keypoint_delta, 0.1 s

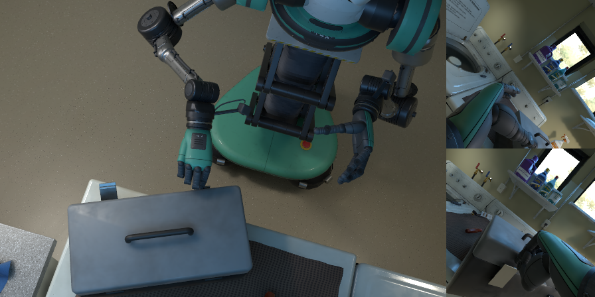R 51 1260 364, -3 84 -54, -5 -54 -84, 0, tips 21 44 80, 18 46 124, 6 44 75, -10 40 66, -22 39 60. L 335 1131 408, -90 -6 -44, -44 0 90, 96, tips 15 12 123, 21 -106 124, 4 -106 125, -13 -107 122, -28 -104 102. Camera 1432, 8 94 34, 100 -8 0

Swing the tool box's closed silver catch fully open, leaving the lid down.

R501514501t500500500i499502501m500500500r500500500l500500500 L500500500
